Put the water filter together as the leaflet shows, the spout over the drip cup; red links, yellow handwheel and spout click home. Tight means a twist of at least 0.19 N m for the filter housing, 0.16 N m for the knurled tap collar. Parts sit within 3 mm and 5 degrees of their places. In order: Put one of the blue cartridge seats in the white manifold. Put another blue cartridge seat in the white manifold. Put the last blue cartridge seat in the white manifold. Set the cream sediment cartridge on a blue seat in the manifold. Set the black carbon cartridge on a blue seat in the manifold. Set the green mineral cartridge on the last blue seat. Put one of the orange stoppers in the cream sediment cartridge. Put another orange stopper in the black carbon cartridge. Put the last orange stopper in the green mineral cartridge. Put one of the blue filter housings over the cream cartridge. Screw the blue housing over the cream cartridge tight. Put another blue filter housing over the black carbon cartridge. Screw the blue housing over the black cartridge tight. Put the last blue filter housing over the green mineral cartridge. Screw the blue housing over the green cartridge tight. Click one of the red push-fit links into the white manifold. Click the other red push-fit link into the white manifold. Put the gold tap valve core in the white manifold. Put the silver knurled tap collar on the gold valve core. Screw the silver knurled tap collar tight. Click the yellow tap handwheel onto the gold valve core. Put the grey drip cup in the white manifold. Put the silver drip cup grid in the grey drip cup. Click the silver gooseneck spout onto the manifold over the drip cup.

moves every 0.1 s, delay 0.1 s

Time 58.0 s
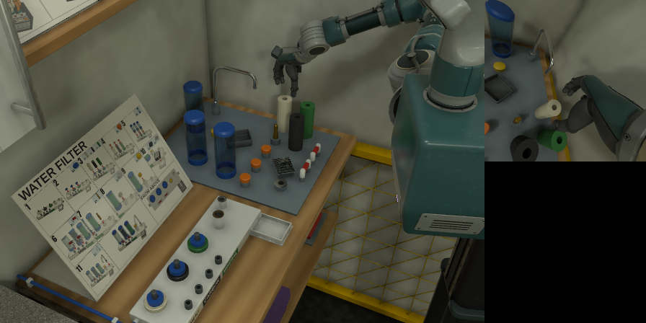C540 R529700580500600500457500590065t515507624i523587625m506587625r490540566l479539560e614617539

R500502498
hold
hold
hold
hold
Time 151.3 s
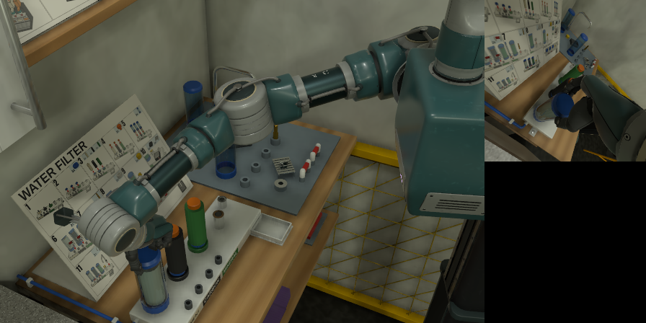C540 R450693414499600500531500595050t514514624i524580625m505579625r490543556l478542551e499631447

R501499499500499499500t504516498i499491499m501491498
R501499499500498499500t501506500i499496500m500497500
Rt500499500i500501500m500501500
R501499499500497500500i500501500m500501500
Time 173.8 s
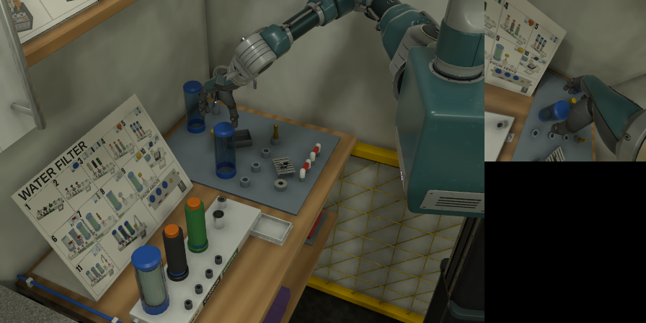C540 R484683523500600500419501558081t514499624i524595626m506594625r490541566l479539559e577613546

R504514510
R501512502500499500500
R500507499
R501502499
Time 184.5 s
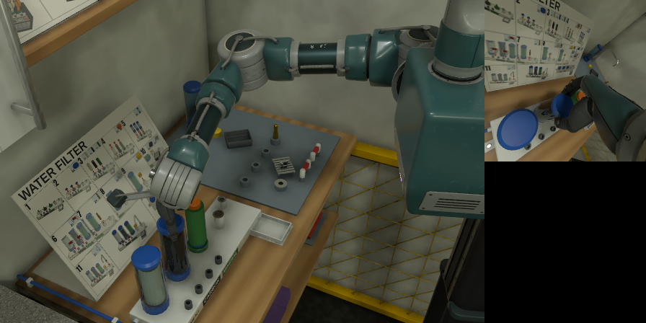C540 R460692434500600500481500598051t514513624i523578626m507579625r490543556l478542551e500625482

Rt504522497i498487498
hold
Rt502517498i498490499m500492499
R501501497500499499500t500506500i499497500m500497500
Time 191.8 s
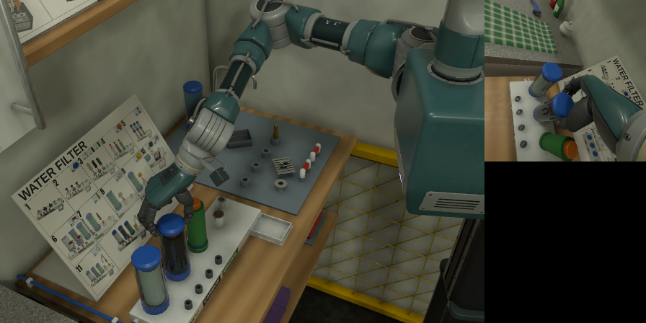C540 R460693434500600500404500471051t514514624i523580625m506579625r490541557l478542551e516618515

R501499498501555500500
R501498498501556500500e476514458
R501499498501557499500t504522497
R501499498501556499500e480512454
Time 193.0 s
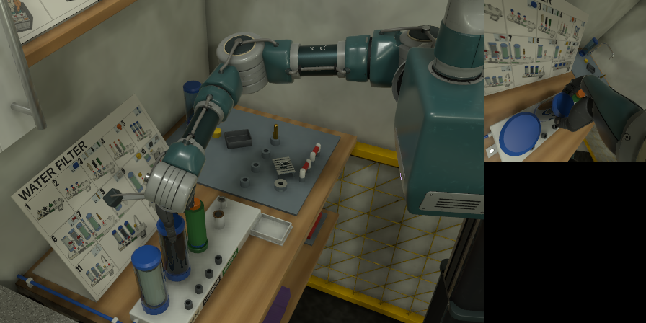C540 R460693434499600500485500599051t514514625i523580625m506580625r490543556l478542551e499625480

R501499499500499499500t499501500i500499500m500499500
R501499499500498499500t499499500i500501500m500501500
R501499499500498499500t499499500i500501500m500501500
R501499498500496499500t500498500i500502500m500502500
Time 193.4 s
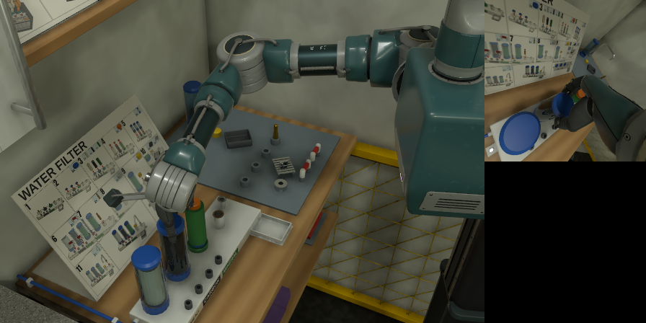C540 R460692434500600500483500599055t514512625i523582626m505582626r490543556l478542551e499625480

R502499499500492499500t500498500i500502500m500502500
R502500499500481500500t501492500i500507500m500507500r500499502l500499501e501489509
R502500499500463500500t501494500i500506500m501506500r500498506l501498505
R501499499500450500500i500503500m501503500r500499504l500499504
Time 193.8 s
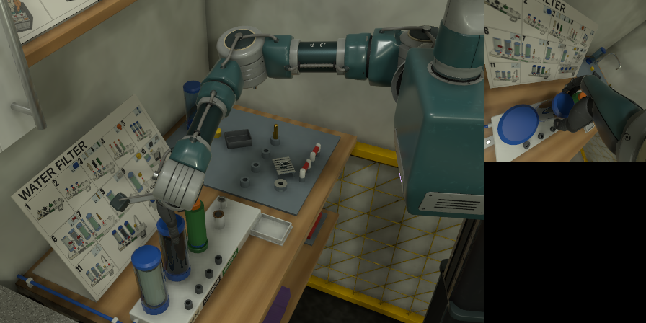C540 R460692433500600500455500589067t514506625i523588626m506588626r490542558l478540552e500621485

R502499500500445500500r500497504l500500504e513482538
R502499500500445500500i500499500r500498504l500499504
R501499500499445500500l501499504e520485542
R500500499499445500500e522485539
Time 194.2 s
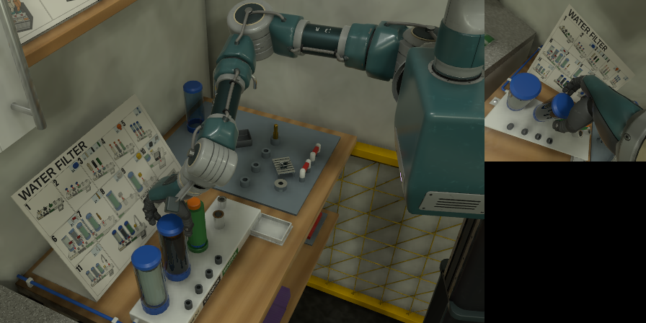C540 R460692434501600500408500539068t514505625i523588626m506588626r490539563l478539557e504616496

R501500499499444500500r500501502
R501500499499446500500l500500501e520485528
R501499499499451500500
R500499498499455500500e504468500
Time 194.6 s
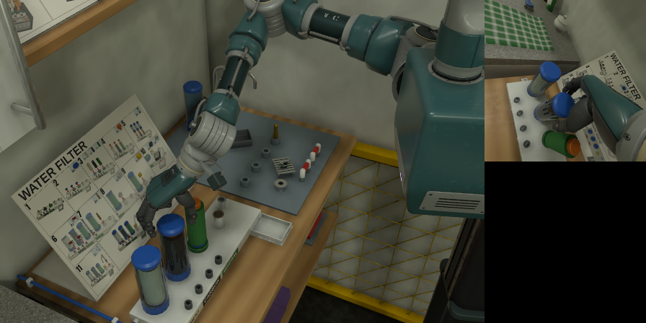C540 R460693434501600501411502455068t514505625i523588626m506588626r490540566l479539560e514607512

R500499499498465501500e498465489
R498498499498477501500
R499499500499483500500e497488492
R499499499500483501500
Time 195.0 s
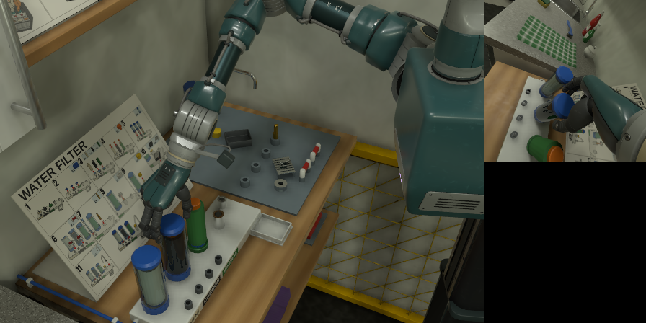C540 R459692434501600500436500423068t514505625i523588626m506588626r490540566l479539560e513596507

R501500499500483501500
R501500499500482500500e507541519
R501500499500477500500e507552517
R501500499500469500500e505556509
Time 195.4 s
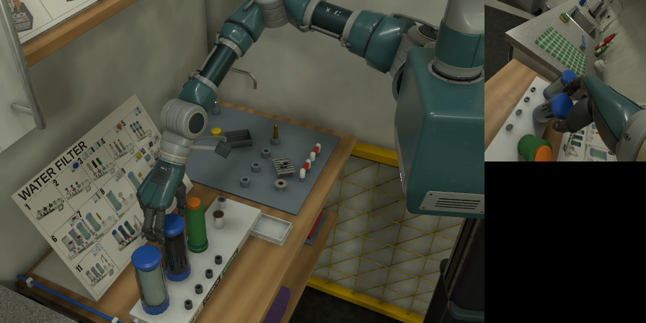C540 R459693434500600500455500411068t514505625i523588626m506588626r490540566l479539560e514604512

R501499499500463501500e499551497
R501499499500456501500
R501499498500449500500
R501501497500445500500e474513457
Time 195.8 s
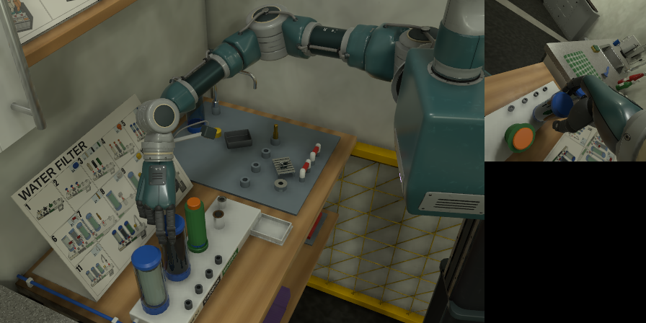C540 R459692434500600500510500401068t514505625i523588626m506588626r490540566l479539560e514624512

R501500497500444501500
R501500498501444501500
R502500499501444501500e476494445
R501499498501444500500
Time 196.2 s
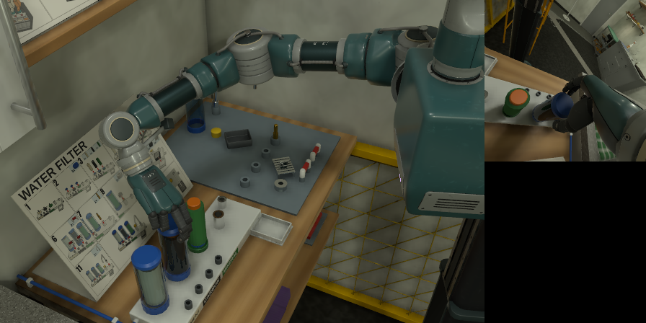C540 R460693434500600498585499447068t514505625i523588626m506588626r490540566l479539560e502627488

R500498499502444501500e485490448
R501499499502460501500
R501498500502482501500
R501500501
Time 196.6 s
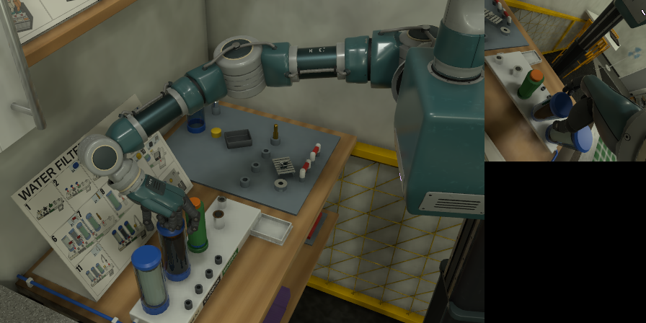C540 R460692433501600498600499499068t514505625i523588626m506588626r490540566l479539560e498625475

hold
hold
hold
Rt501502500i500497500m500496500
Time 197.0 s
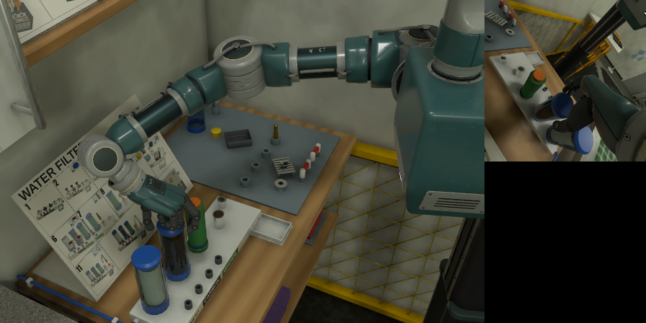C540 R460693434500600500600500500068t514505625i523588626m506588626r490540566l479539560e498625474

R501499499501502500500t501504500i500496500m500495500
R501500499500503500500i500496500m500495500
R501500499500503500500t500504500i500496500m500495500
R501500499500503500500t500503500i500496500m500495500
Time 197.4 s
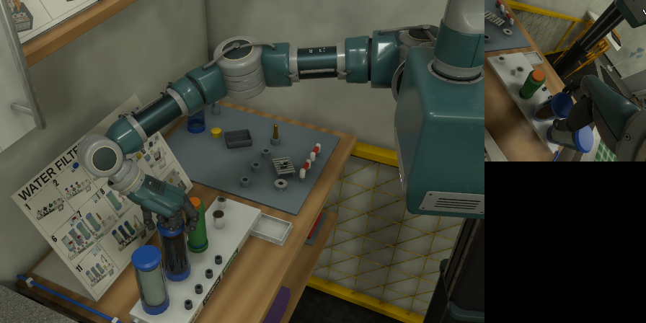C540 R460693434501600500600499497059t515509625i523583626m506582626r490540566l479539560e498625475

R501499499500504500500t500504500i500495500m500494500
R501499499500507501500t500504500i500501500m500500499
R500500499500513501500t500504500i500501500
R500500499500529500500t500502500i500498500m500496499e504502519
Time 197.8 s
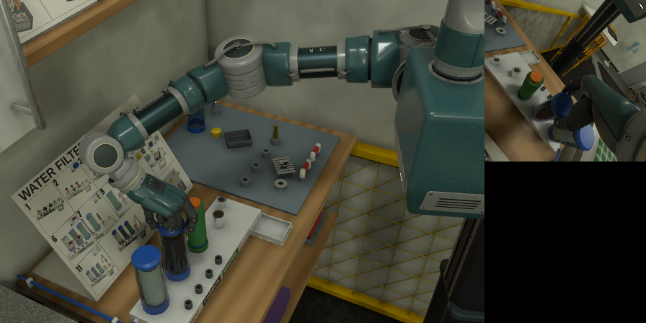C540 R460693434500600500599500486055t515513625i524583626m506582625r490540566l479539560e499625477

R501500499500545500500t501509499i499492499m500491499r500500498l500500498
R501499501500554500500t502516498i499488499m500488498r500500497l501500497
R501499501500556500500t502519497i499489499m499489498r500500497e521502551
R501499501500556500500t502520497i499488499m499488498r500500497l501501497
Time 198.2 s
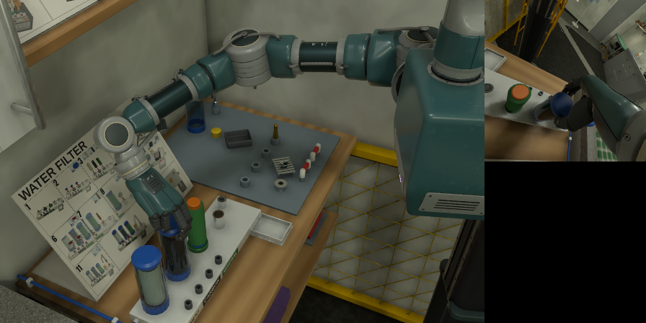C540 R459693434500600501573500432051t514514625i524580625m506579625r490540563l479539557e502627490

R501499500499556500500r500500497e525494547
R502499500499556500500r500500497l500500498
R502499500500554500500r500500497l500500498e521478533
R502499499500544500500e512472519
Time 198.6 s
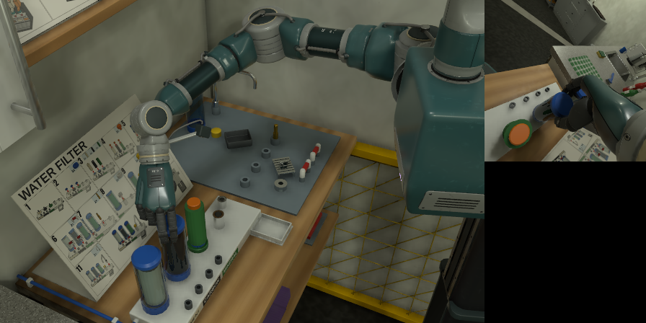C540 R459693434501600501492501400050t514514625i523580626m506578626r490540560l479540554e514621512

R502499499500534501500t503520496r500501498l500501498
R502499499500529501500
R502499499500528500500e498469496
R503499498500527500500r499501498l500501498e499477497
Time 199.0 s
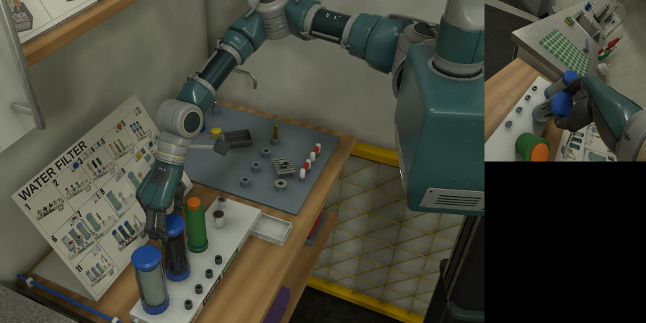C540 R459693434500600500449500414050t514513624i523579626m506578626r491541558l479541552e515609514

R503499498500525500500e502497502
R503499497500525499500e505517508
R502499497500525499500t504521497r500502499e504528507
R502499497501531500500
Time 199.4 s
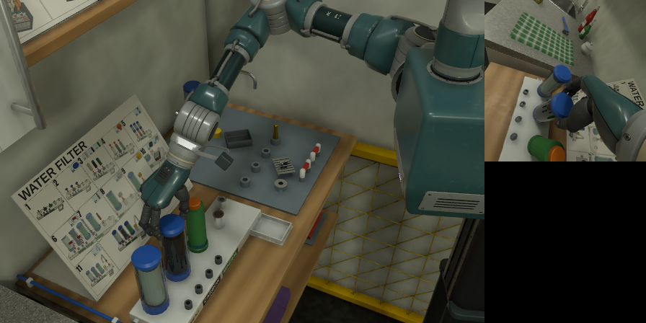C540 R459693434501600500424500435050t514513624i523579626m506578626r490542556l478542551e516610515

R502498497501540500500
R502498497501548500500
R502498497501552500500
R502498496501554500500
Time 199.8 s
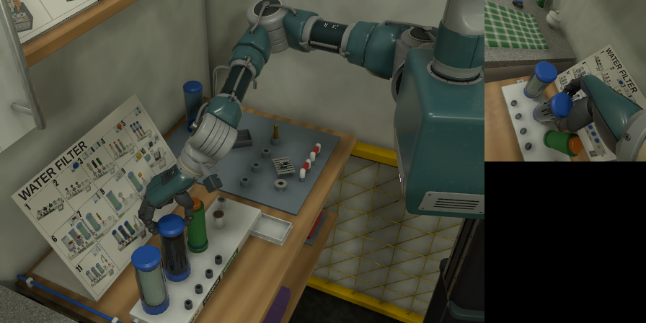C540 R459693435500600500400500499050t514513624i523579626m506578626r490543555l478542551e513622510

R501499496501555500500e476514459
R501498496501556500500e478514457
R501498496501556499500e481516455
R501499496501556499500t506522496i499491498e483508456
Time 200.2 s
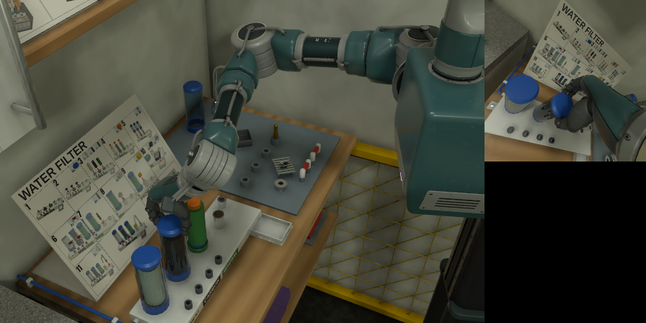C540 R460693435500600499429500571050t513513624i523579626m505578626r490543555l478542551e505629494

R501499496501556499500e483492456
R500499497501548499500e487485465
R500498497500527500500
R499498498500509500500
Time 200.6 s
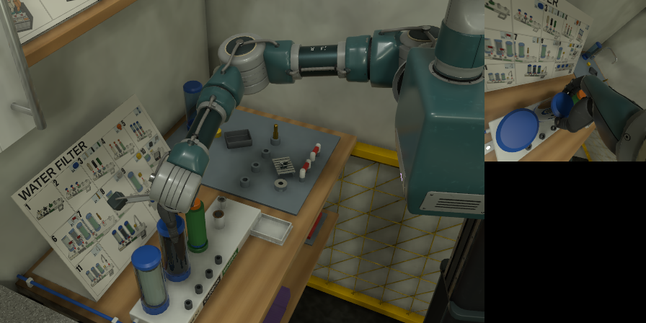C540 R460693434500600500485500599050t514514624i523580625m505579626r490543555l478542551e500626480

R499498498
hold
Rt503512499i500493500m501493499
R499498498500498500500t501502500i500499500m500499500
R499498498500497500500t500499500i500501500m500501500
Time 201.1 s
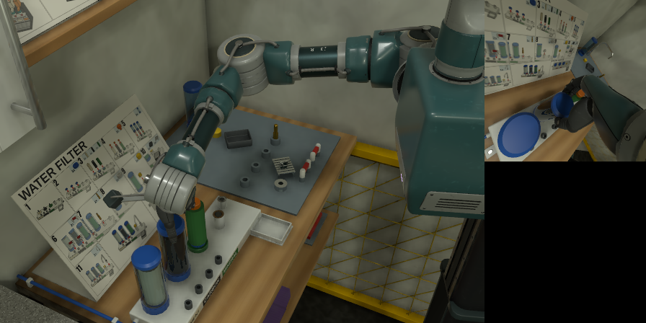C540 R460693434500600500486500599051t514514624i523580625m505579626r490543555l478542551e499626479

R499498498499497500500t500499500i500501500m500501500
R500499498499496499500t501498500i500502500m500502500
R501499498500492499500t501498500i500502500m500502500
R502499499500483500500t501493500i500507500m500507499r500498502l500499502
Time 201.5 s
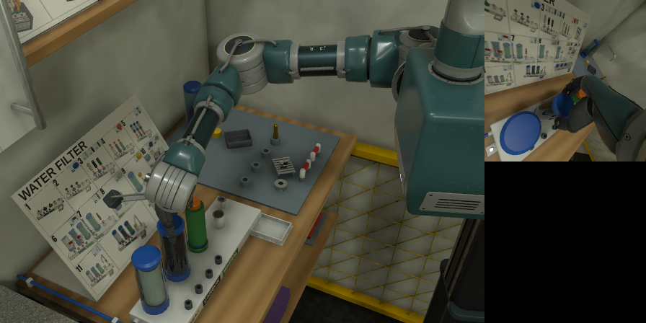C540 R459693434500600500480500598056t514511624i523583625m505582626r490543555l478542551e500625481

R502499499500465500500m501508499r500499503l500499503e504485520
R502499500500451500500t501496500i501503500m501505499r500498507l501498506
R502499500500445500500m501501500l500500504e512480537
R501500500500445500500m501499500r500499503l500500502
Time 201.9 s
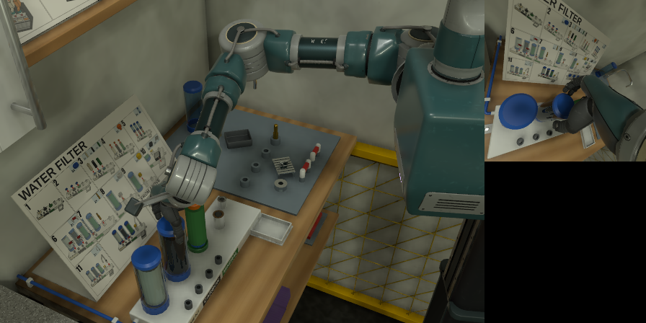C540 R459693434500600500440500580069t515505624i523589625m506589625r490541559l478540554e501620488

R500499499499445500500r500500502l500500502e519484540
R501500499499444500500m500499500r500500502
R501499499499444501500r500500502e523486536
R501499499499446501500r500500502l500500501
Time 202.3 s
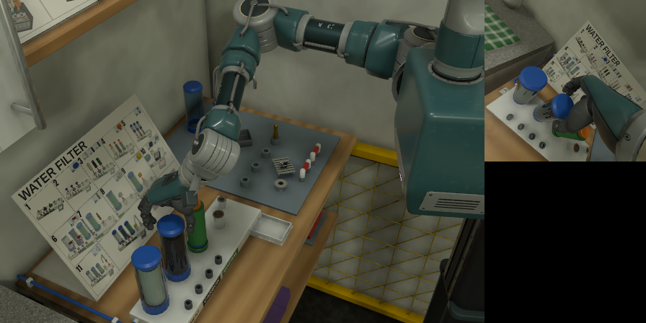C540 R459693434501600501400501502068t515505624i524588625m506588625r490541564l478540558e511612508

R501499499499450500500e514480517
R501500498499455500500l501500501e504471501
R499499499498465500500r500500501
R498498499499475500500e494470484
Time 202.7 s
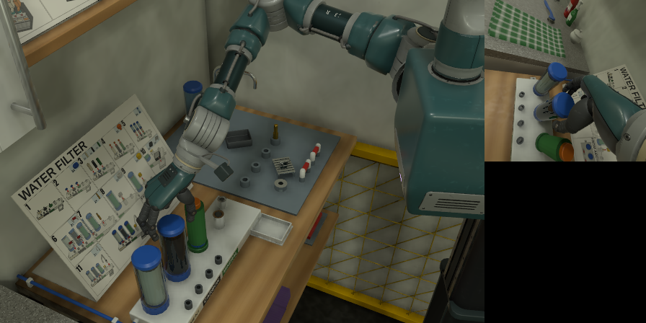C540 R460693434501600501418501442068t515505624i524588625m506588625r490541565l478540559e514605512

R498499500499481501500l500499501
R499499499500483501500e501509504
R500500499500482501500
R502500499500481500500e508540519
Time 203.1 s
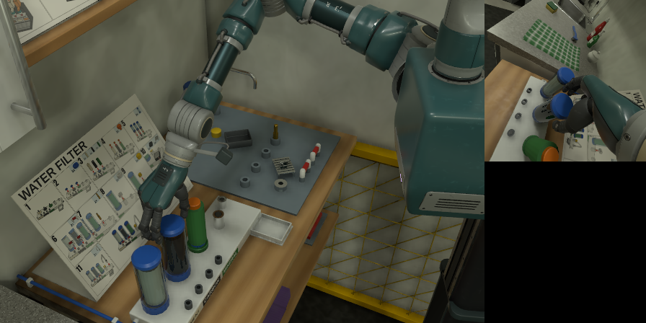C540 R459693434500600500443500418068t515505624i524588625m506588625r490540566l479539560e514602510

R501499499500476500500e506548514
R501500498500468500500e504555506
R501500498500462500500e500552496
R501500499500456500500
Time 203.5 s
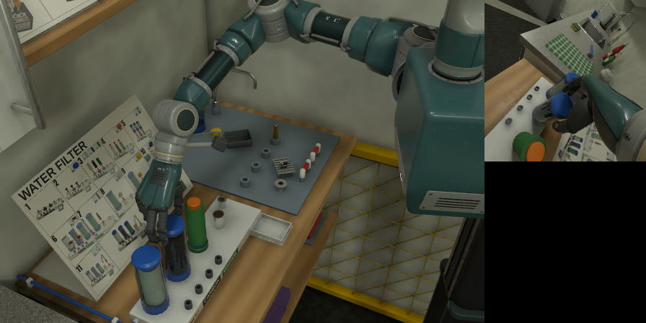C540 R459693434500600500472501404068t515505624i524588625m506588625r490540566l479539560e515617514

R501500499500449501500
R501499498500445501500e474509458
R501500498500444500500
R501499498501444500500e474498446
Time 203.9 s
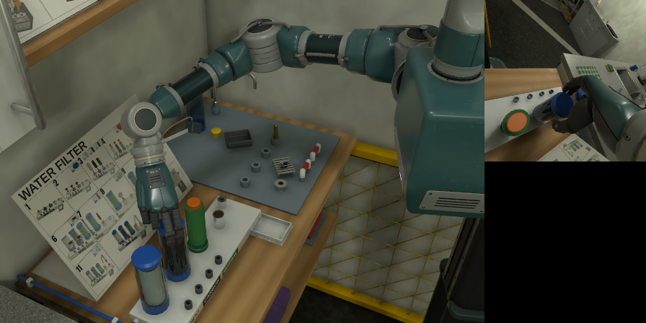C540 R459693434500600500550500413068t515505624i524588625m506588625r490540566l479539560e506628498

R502499498501444501500e476493445
R501498498501443501500
R501499499501445501500e486492450
R501499499502462501500
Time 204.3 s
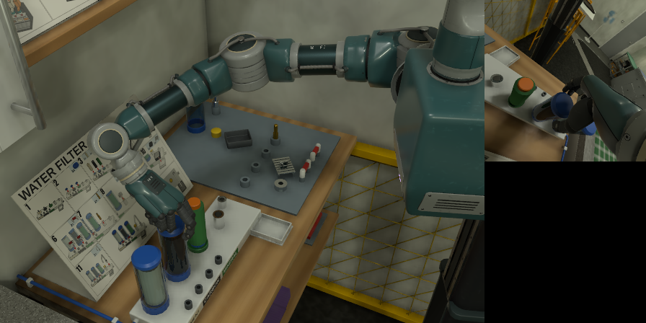C540 R460693433501600498597499477068t515505624i524588625m506588625r490540566l479539560e499626477

R500498500502483501500
hold
hold
hold
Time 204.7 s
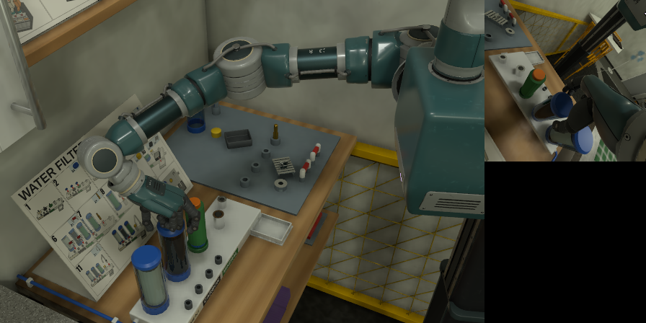C540 R460693434501600499600499501068t515505624i524588625m506588625r490540566l479539560e498625474

hold
R502500499501501500500t500505500i500496500m500496500
R502500499501502500500t500506500i500495500m500495500
R502500499500503500500t500506500i500495500m500495500
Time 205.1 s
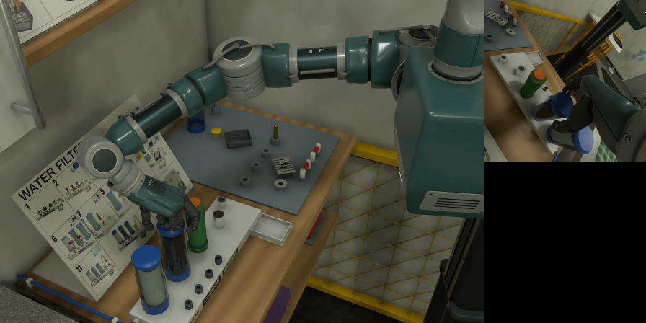C540 R460693434501600500600499500063t515508624i524586625m506586625r490540566l479539560e498625474

R501499499500503501500t500505500i500495500m500495500
R501500500500503501500t500504500i500495500m500495500
R501500499500504500500t500504500i499500500m500495500
R501500499500507500500t500503500i500498500m500498500
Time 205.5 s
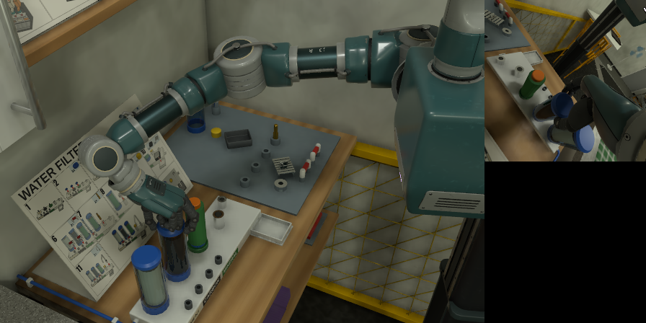C540 R460693434500600500600500495054t515512624i524582625m506581625r490540566l479539560e499625475

R500500499500513500500t501511499i499495500m500496499r500500498l500501498
R501500499500529500500t501518498i499490499m500492498r500500497l501500497e504502520
R501500499500546500500t502519497i499489499m500490498r500500497l501500497
R501499500500554500500t501520497i499488499m500489498r500500497l501501497
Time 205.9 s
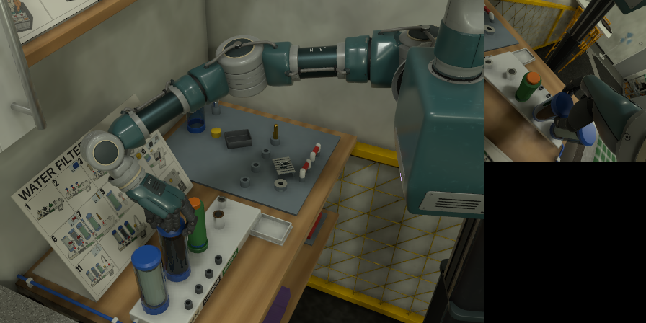C540 R460693434500600500594500465051t515514624i524581625m506580625r490540564l479539557e501626484

R501499500500555500500r500500497l501500498e521503550
R501499500500555500500t502520497r500500497l500500498e523497549
R501500499499556500500r500500497l500500498
R501500499499556500500e525489542
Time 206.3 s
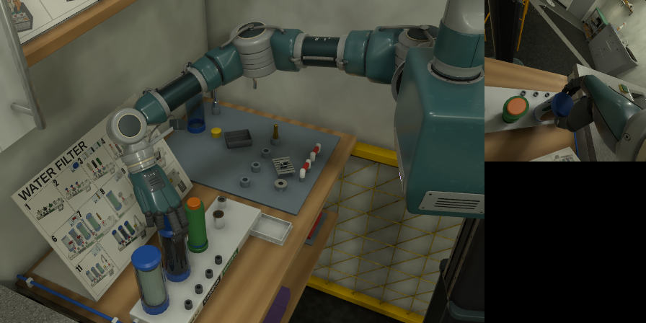C540 R459693434500600501540501408051t514514624i524580626m506580625r490540561l479540555e510626505

R501499499500554500500r500501497l500501498
R501499499500544501500e513474520
R501499499500534501500
R501500498500529501500t503521497r499501499l500501499
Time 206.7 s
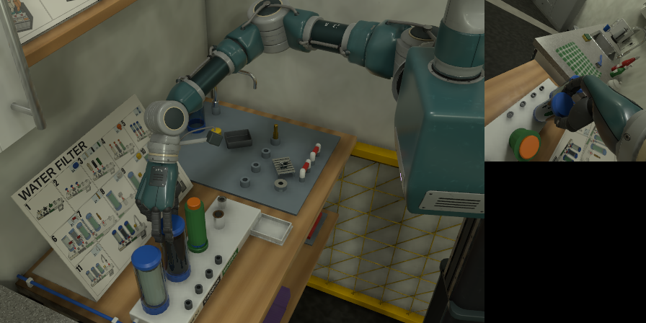C540 R459693434500600500472501404051t515514624i524580626m506580625r490541557l479541552e516616514

R501500498500528500500e499470498
R502499498500526500500e498479496
R502499498500525499500r500501499e502498502
R502499498500525499500e504517506
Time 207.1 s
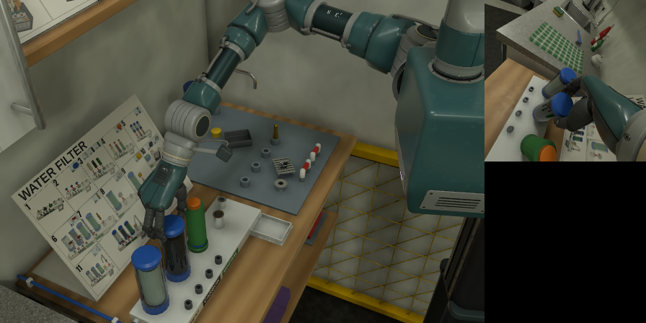C540 R459693434500600501437500422051t515514625i524580626m506579625r490542557l478541552e516608514

R501499498500526500500
R502500498500532500500
R501500498500540500500
R501499498501548500500
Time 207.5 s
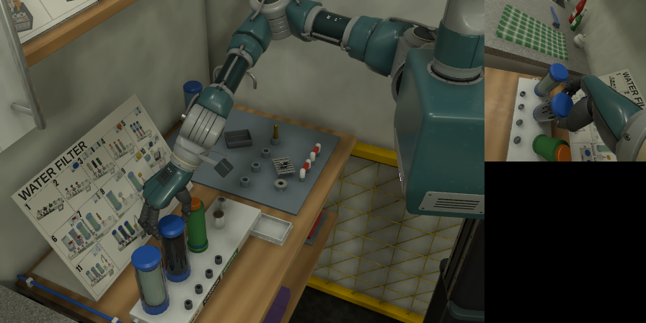C540 R459693434501600500414501448051t515514625i524580626m506579625r490542556l478542551e516614515

R501499498501553500500e481517473
R501499498501555500500
R501499498501556500500e477515460
R501499498501556500500t505522496r500501499
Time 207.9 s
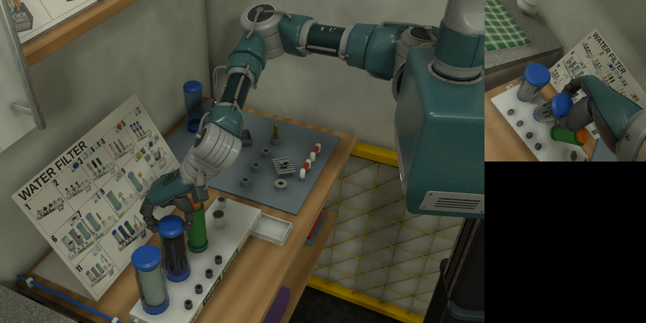C540 R460693434500600499402500518051t514514625i524580626m506579625r490542556l478542551e510622506

R501499498501556499500e481517455
R501500498501556499500e482506455
R501500498501556499500e484498456
R501499498501548499500e488494464
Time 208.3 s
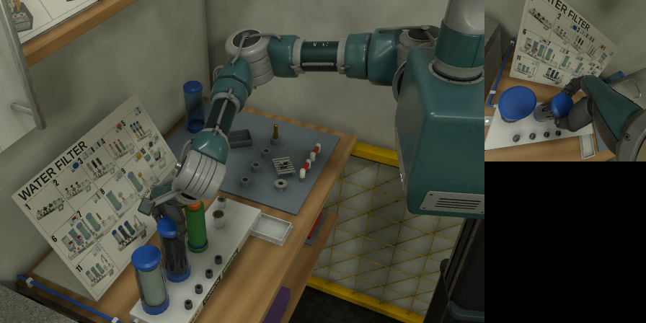C540 R460693434499600499453500588051t514514624i524580626m506579625r490543556l478542551e501627485

R501499498501528499500
hold
hold
R500499499500499499500t505518497i499491499m500491498
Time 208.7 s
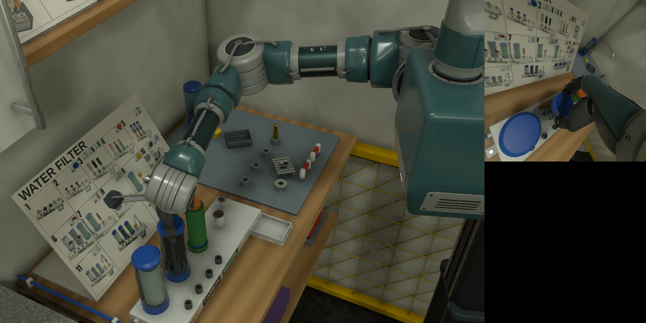C540 R460693434499600500485500599051t514514624i524580626m506579625r490543556l478542551e500626480

Rt502508499i499496499m500496499
R500499498500498499500t499500500i500501500m500501500
R500499498500497499500t500499500i500501500
R501499499500493499500t500498500i500502500m500502500
